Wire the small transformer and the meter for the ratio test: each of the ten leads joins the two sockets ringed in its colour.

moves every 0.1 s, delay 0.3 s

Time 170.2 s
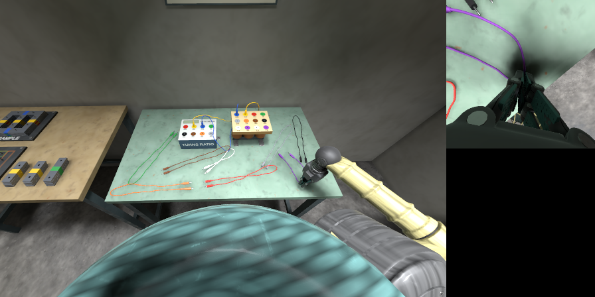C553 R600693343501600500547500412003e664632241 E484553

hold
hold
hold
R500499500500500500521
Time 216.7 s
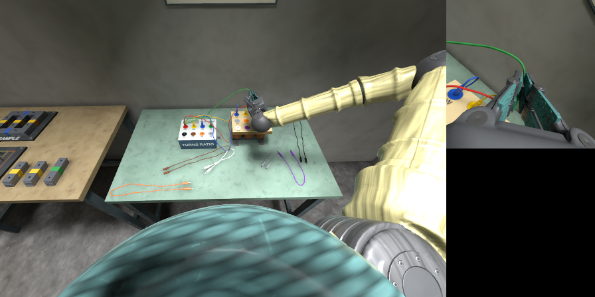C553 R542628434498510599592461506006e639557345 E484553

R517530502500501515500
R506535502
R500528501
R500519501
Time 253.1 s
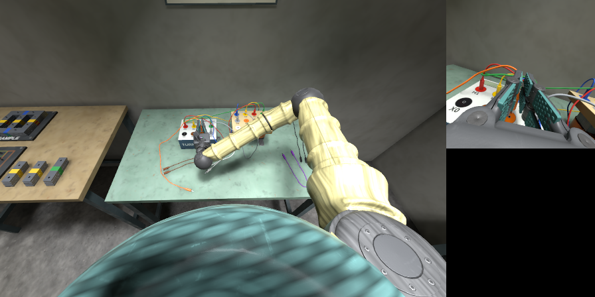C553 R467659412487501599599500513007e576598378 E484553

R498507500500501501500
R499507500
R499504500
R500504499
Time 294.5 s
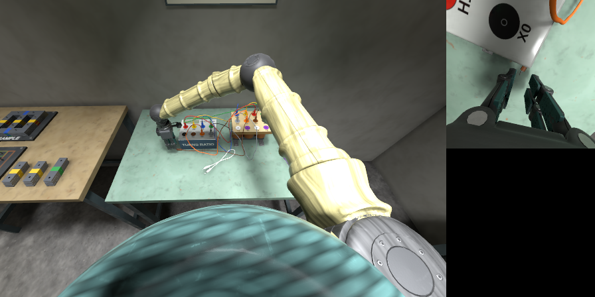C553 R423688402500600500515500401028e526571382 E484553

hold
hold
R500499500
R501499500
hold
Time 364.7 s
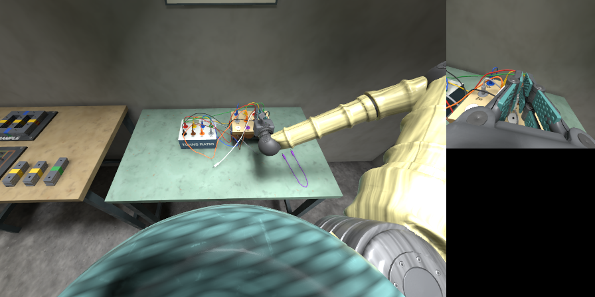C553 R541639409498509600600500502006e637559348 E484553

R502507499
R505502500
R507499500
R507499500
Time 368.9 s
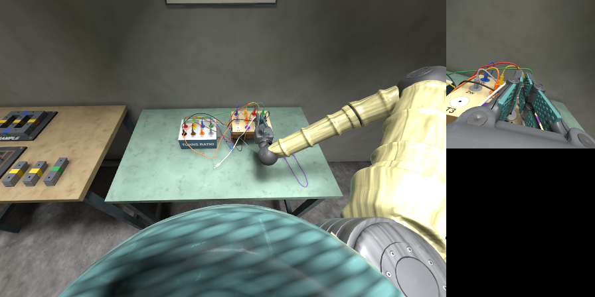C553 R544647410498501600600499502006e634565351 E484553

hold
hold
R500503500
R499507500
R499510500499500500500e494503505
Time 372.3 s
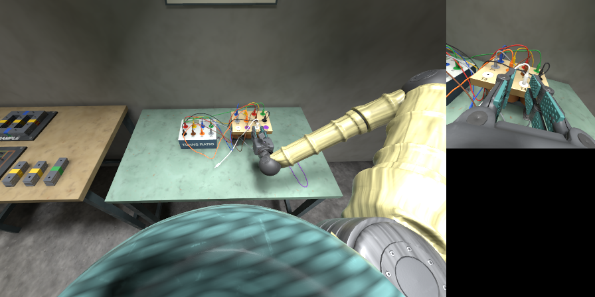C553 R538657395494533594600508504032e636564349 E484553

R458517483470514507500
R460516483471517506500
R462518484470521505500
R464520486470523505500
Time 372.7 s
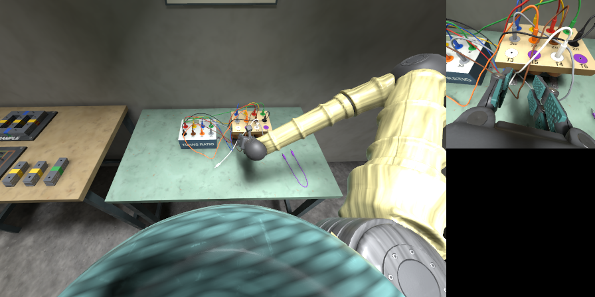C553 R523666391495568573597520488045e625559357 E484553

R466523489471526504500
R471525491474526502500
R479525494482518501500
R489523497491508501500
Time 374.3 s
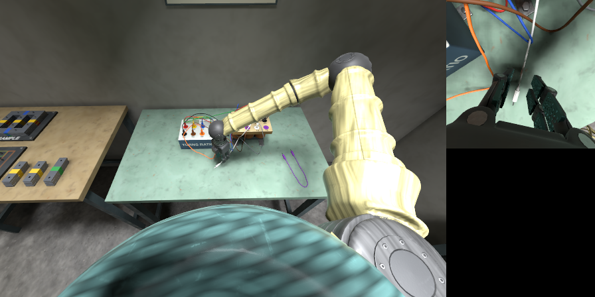C553 R497689381509599509569500428027e594567375 E484553

R500511500
R500509500
R500507499
R500504499
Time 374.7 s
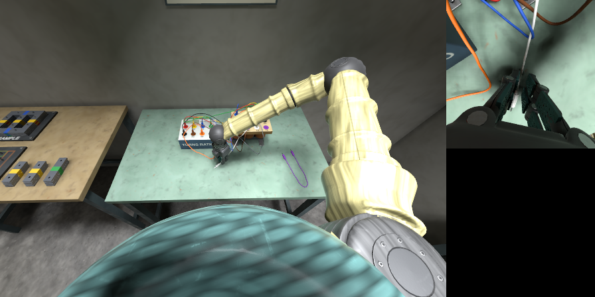C553 R497695380509599509569500428016e592571376 E484553

R500503500500501500484
hold
R499503500500500500500
hold
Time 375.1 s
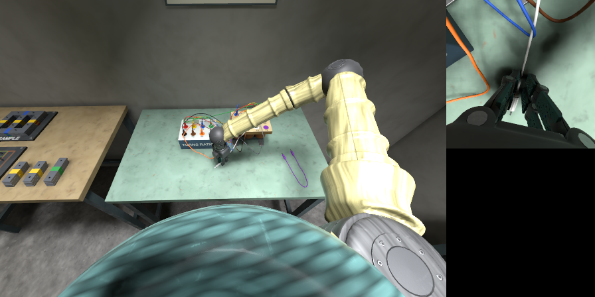C552 R497697380508599509569500428016e592572376 E484553

hold
hold
R499495499
R499486499501499500500
R502472501507493500500e510483496
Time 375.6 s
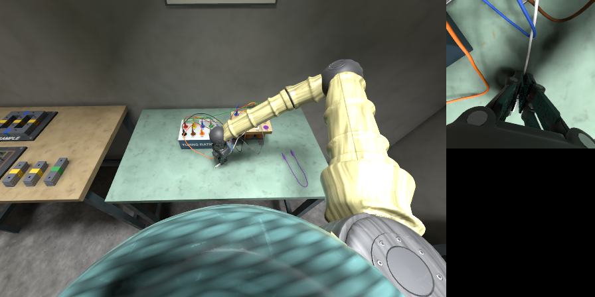C552 R497697380508599508569500428006e592572376 E484553

R507462502514486501500e518476492
R512458506521477502500e527473487
R514459510526468502500e536477482
R515460513528466502500e544481477
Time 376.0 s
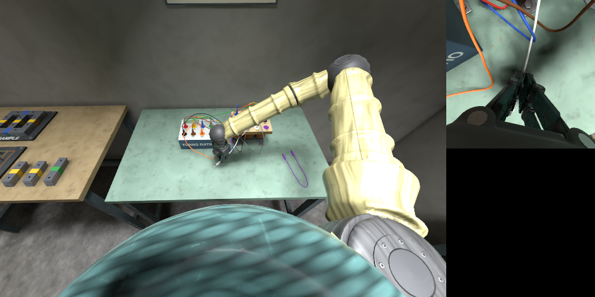C553 R498689380507598516574505433006e594568375 E484553

R517458516529467502500e552486470
R519456519530471501500e558494464
R521455522532476500500
R522456525534483499500
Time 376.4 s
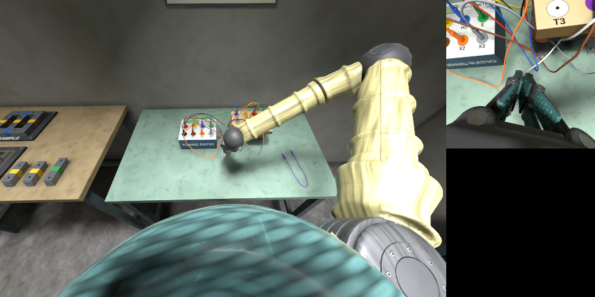C553 R504671385488585551594526479006e609558367 E484553

R521457526537490497500
R519463526539500495500
R514471522539509494500
R507483517536515494500
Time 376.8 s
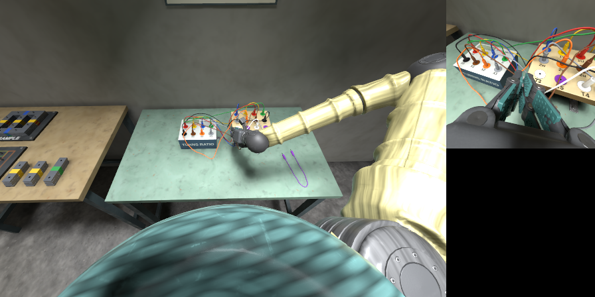C552 R514649396468548582595520525006e635559349 E484553

R501494512531518496500
R498504506522516499500
R498511503514512500500
R499513501508507500500
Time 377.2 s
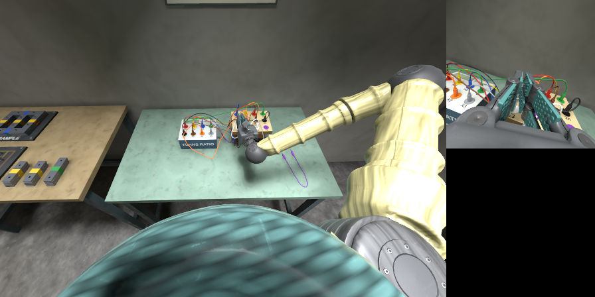C553 R518640403483508598599502517006e630566355 E484553

R499513501
R499508503
R500503506
R501500508
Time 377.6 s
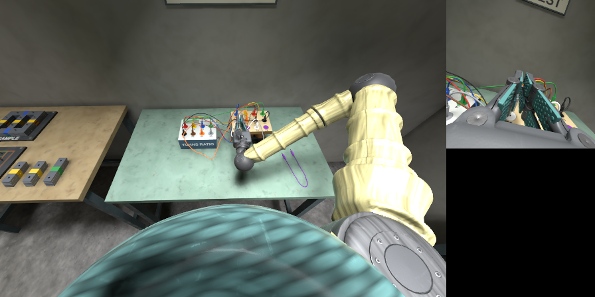C553 R518645405498489599600500502006e613578366 E484553

R502499508
R501497506
R500495503
hold
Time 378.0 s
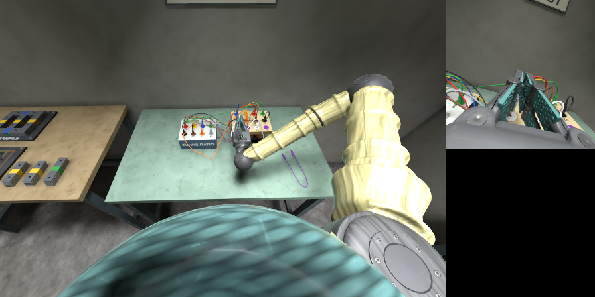C553 R519646408498489599600500502006e614578366 E484553

hold
hold
R499500499500500498500
R498501499500500496500
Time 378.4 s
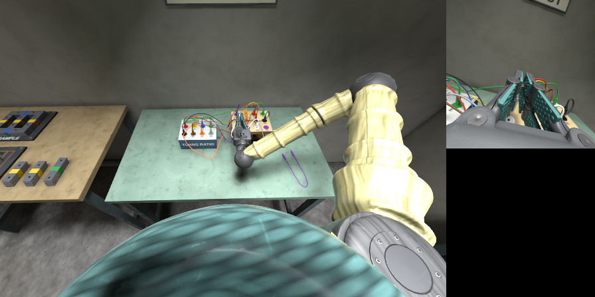C553 R519644409498489599600500502006e614577366 E484553

R498503500
R499505500
hold
hold
hold
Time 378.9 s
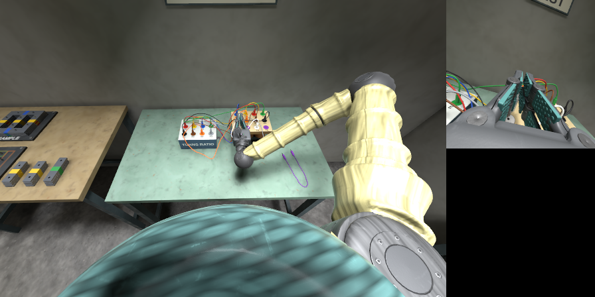C553 R518645409497489599600496502006e613577366 E484553

R500501499500501499500
R500503500
R500505500
R500505500
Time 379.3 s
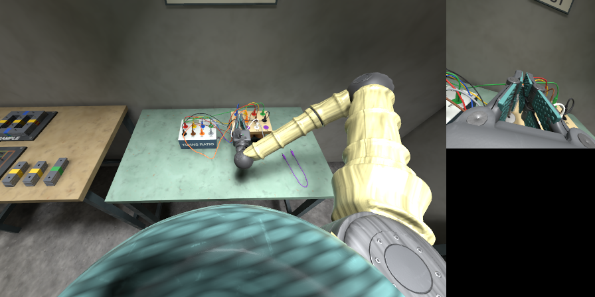C553 R518646409497489599600496502006e613578366 E484553

hold
hold
hold
R500504499
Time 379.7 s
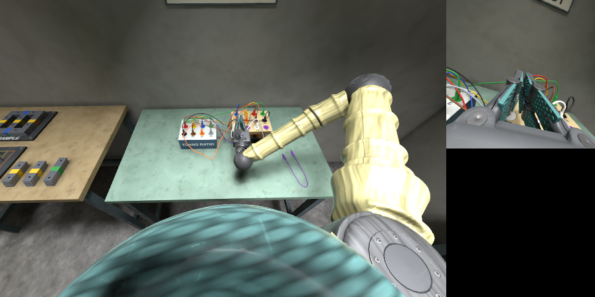C553 R518648409498489599600496502005e612579367 E484553

R500507499
R500509500499500499500
R500510500498500499500
R500510500497500500500
R500510499497500500500
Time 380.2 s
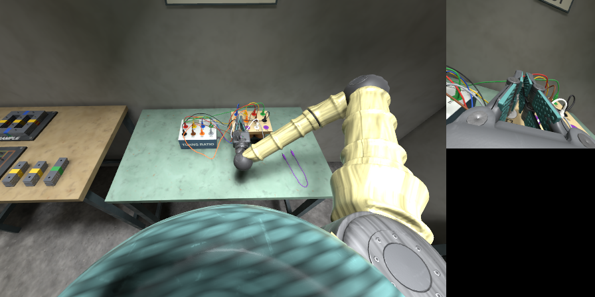C552 R518650409498489599600496502005e611580367 E484553

hold
R501510500496500499500
R501509500
hold
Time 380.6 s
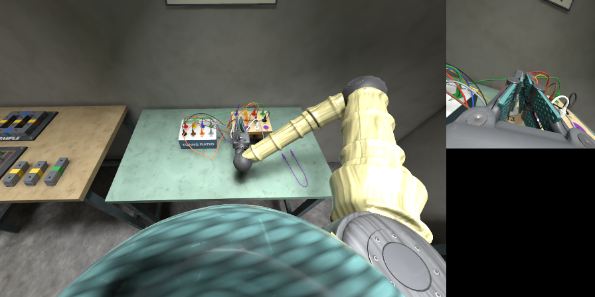C552 R518651409498489599600496502006e611581368 E484553

hold
R501504499499500499500
R501500499500500499500
R501499500500500500500
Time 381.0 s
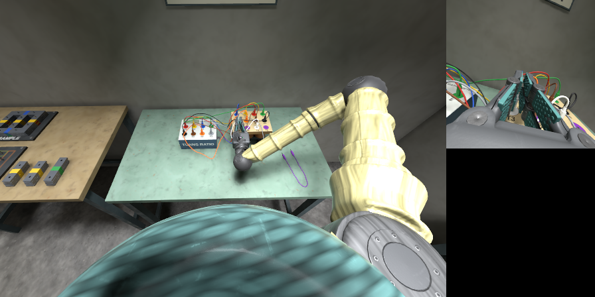C552 R518651409498490599600496502006e611581368 E484553

hold
hold
hold
R500499499500500499512
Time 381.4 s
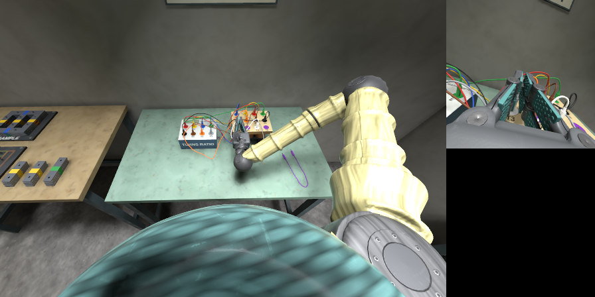C553 R518651409497489599600496502006e611580367 E484553

hold
hold
R500499500
R500499496
R500499488
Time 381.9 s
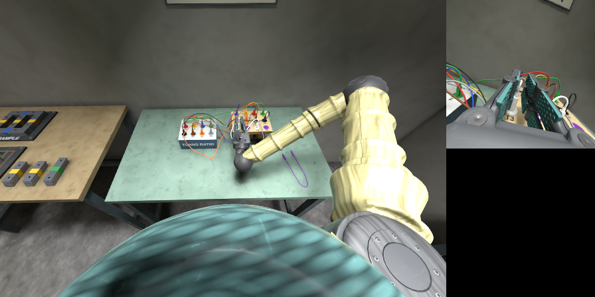C553 R518651408497489599600495502018e611580367 E484553

R500497475
R500494461
R500492461498502496500e506513495
R500492475494506489500e507509496
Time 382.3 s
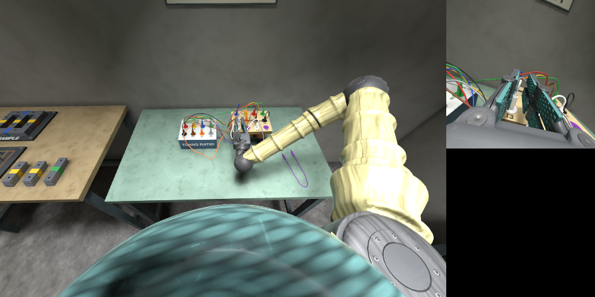C553 R519650405497489599600495502018e612581367 E484553

R502498491486509482500
R502506502477510475500
R505512506471509471503
R510516505466506470500
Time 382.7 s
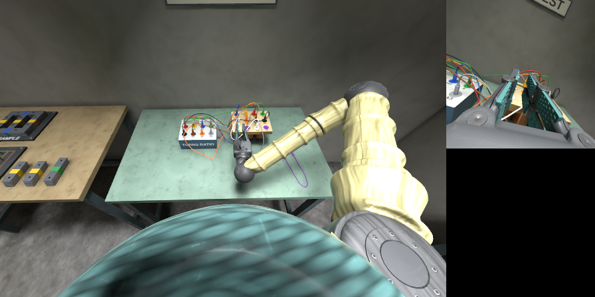C552 R519647392501494600599488499018e614584366 E484553

R517516502463500471505
R523515500461492474500
R528514498462486477504
R532511495466481482500e543470466
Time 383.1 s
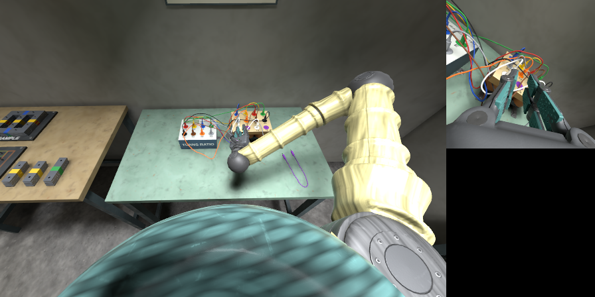C553 R522652394518531593585448501021e613575367 E484553

R534510493469477485504e550477459
R534508492473475488500e547485457
R533507492477474490504
R533506493479474491500
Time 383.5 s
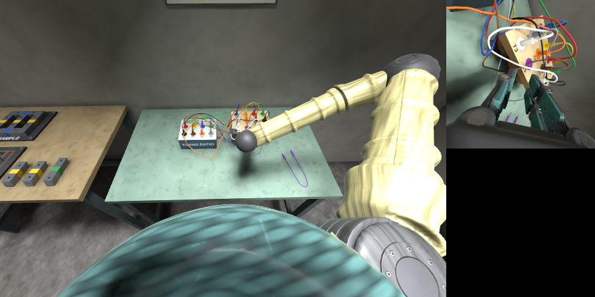C553 R534658393520569570558434548028e627560357 E484553

R532506493481473492503
R531505492483472493500
R531506492485472493504
R529506492486472494500
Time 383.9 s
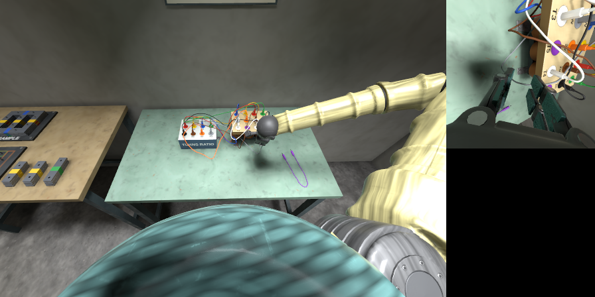C553 R548662390511588547522452585036e645554338 E484553

R529506492486472495500e520511472
R529505492487471496503e518514473
R529506492488470496500e515513477
R528507492489468496500
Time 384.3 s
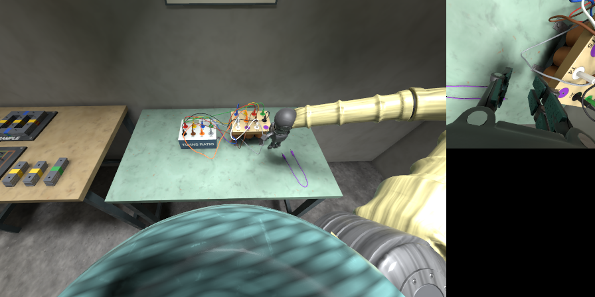C553 R562664386503596528480474594043e657556323 E484553

R527508492490467497500
R526510492491465498500
R524512492493464498500
R523515493497461498500
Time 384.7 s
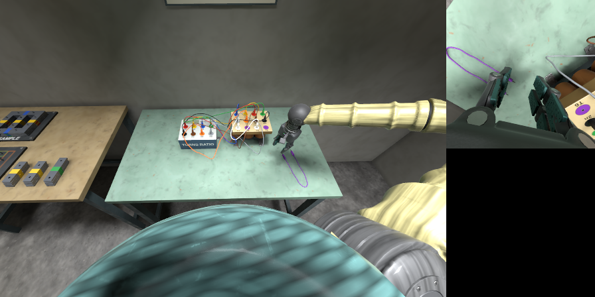C553 R576668382500600508434494575046e665564310 E484553

R518518494500460499500
R514520495500459499500
R509522496500463499500
R504525497500473500500
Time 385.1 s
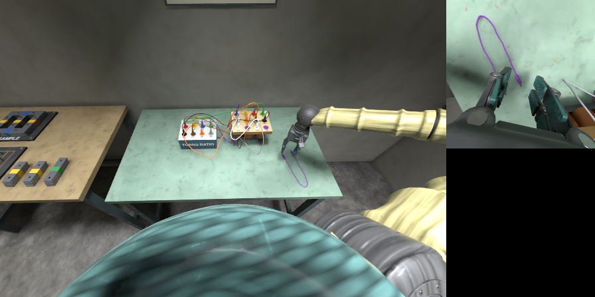C553 R585673379500600500406500535046e668568305 E484553

R502523498500484500500
R501517499
R500510500
R499504500501500500500
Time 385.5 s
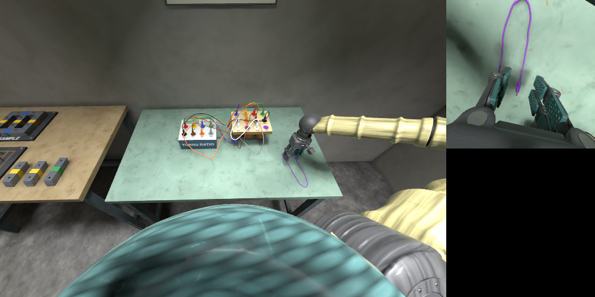C553 R590683377500600500401500483046e668569305 E484553

hold
hold
hold
hold
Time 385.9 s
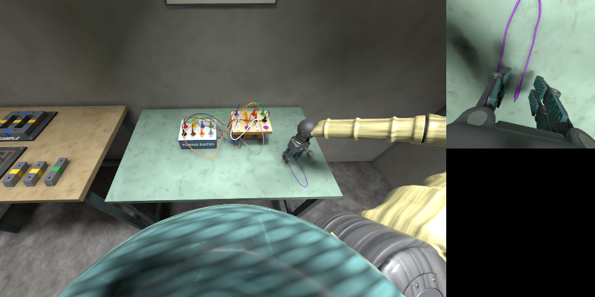C553 R590689377500600500403500477046e666567309 E484553

hold
R499499500
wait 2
R498505500500501500470
R496511500
R497514500
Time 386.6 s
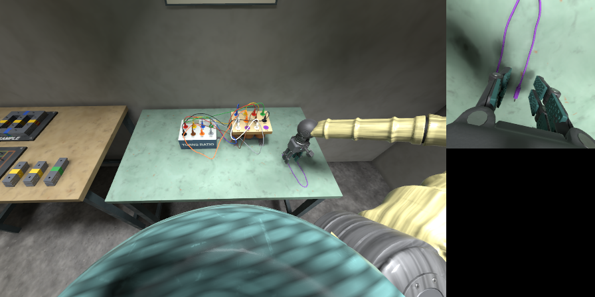C553 R590688377500600500403500477046e666567309 E484553

R498514500
R499513499
R499511499
R500509499e497502505
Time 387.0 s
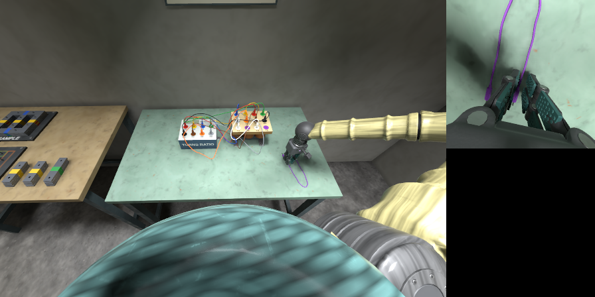C553 R589693377500600500402500478016e664565313 E484553

R500506500e497503504
hold
R500503500500500500492
R500503500500500500492
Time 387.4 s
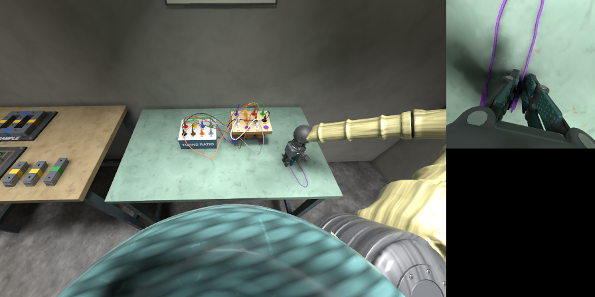C552 R589697378500600500402500478016e661564318 E484553

R500503500500500500492
hold
hold
hold
R500502500500500500495
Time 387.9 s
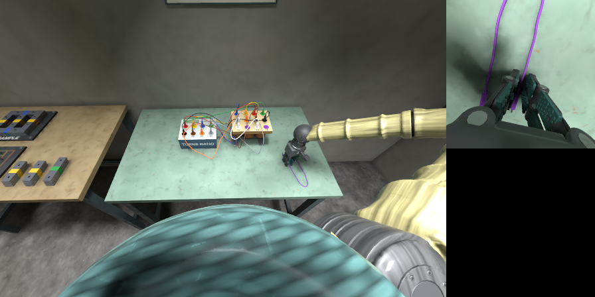C552 R589697378500600500402500478016e661563318 E484553

hold
hold
hold
hold
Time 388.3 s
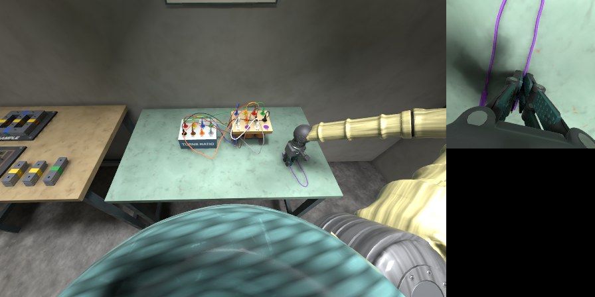C552 R589697378500600500402500478006e661563318 E484553

hold
R500494500
R499486500500502500500
R497475502500511500500
R495467504500521500500
R494467506500531500500
R493471507500539500500
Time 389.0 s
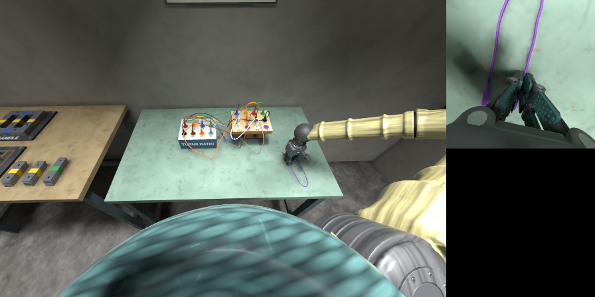C553 R589693378500600500402500481006e663564314 E484553

R490473507499542500500
R488474507499543500500
R487475507500543499500
R485475507500542499500
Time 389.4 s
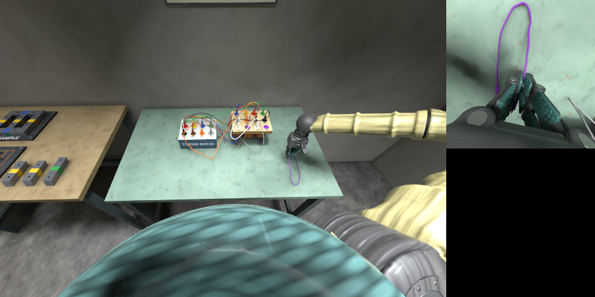C553 R586679381500600500405500531006e665564310 E484553

R483475507500541500500e494490510
R481476508500541501500e494490510
R481477508501540501500e493488511
R481478508504539501500e494491508
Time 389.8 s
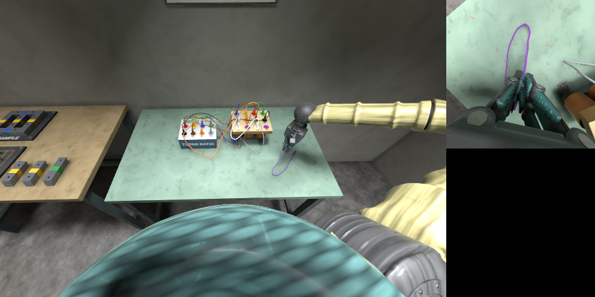C553 R581669384501600500442501582006e663560313 E484553

R482480508509537502500e498496501
R483481508513534503500e502502496
R484482508516532506500
R485484508518530507500
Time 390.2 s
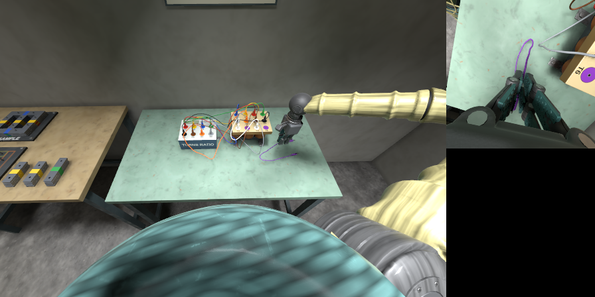C553 R574661387500600503492497600006e661557316 E484553

R486486508521529509500
R487487508522528511500
R489488508523526513500
R490489508524523514500
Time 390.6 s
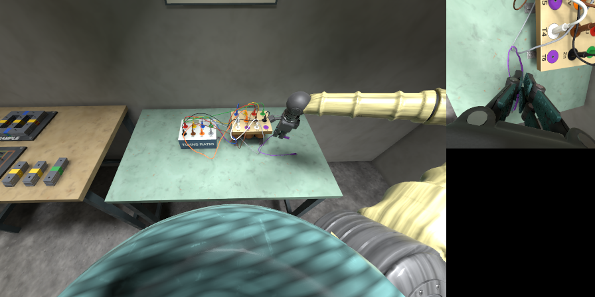C553 R567653391500597526541477588006e662558314 E484553

R491491509525521516500
R493492509526518517500
R494492508527516518500
R495493507527514519500
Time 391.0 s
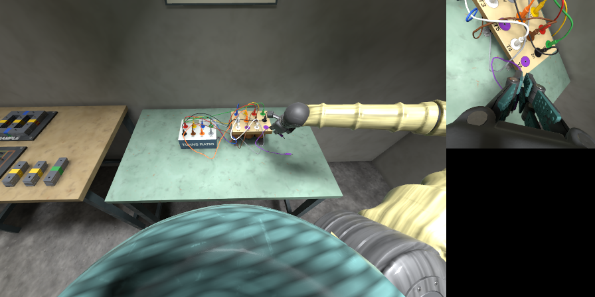C553 R562647395499582557575463554006e665563311 E484553

R496495508527512520500
R496496508527509520500
R497496508529506519500
R498497508530504518500
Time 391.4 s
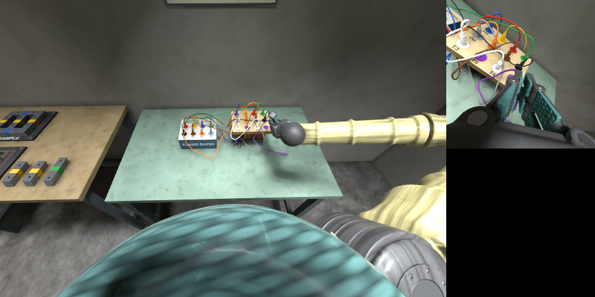C552 R559644399499553585594472519006e664568312 E484553

R498501507523502512500
R497506505513500505500
R498509503506500501500
R500510501
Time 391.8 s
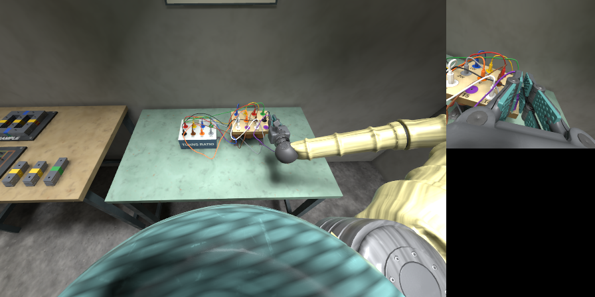C552 R558641402498513599600496503006e659571322 E484553

R500507504
R500502510
R499500513
R499499513
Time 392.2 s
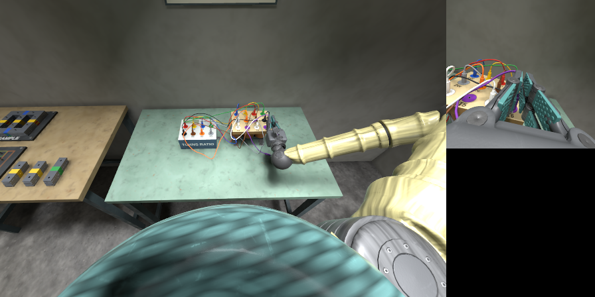C553 R557645404498501600600501502006e654573329 E484553

R499497509
R499495504
hold
R500498499
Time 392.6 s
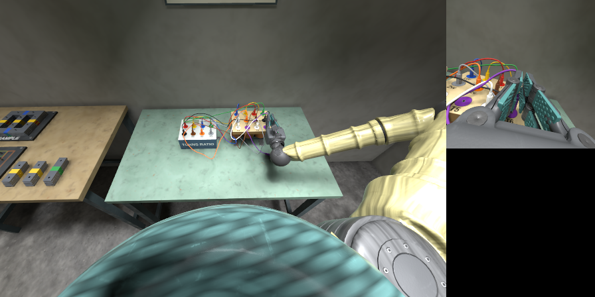C553 R557645409498501600600500502006e652572332 E484553

hold
hold
R499503500501500500500
R499506501
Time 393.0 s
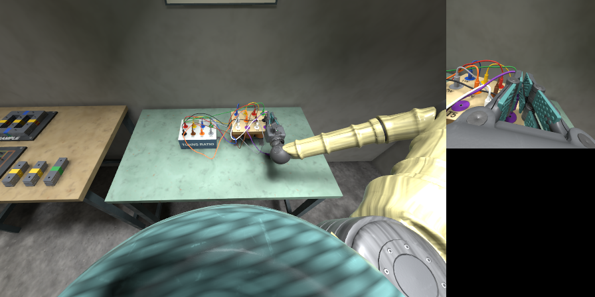C553 R557644410498501600600500502006e653572331 E484553

R500506501
R500504500
R499504499
R499504499
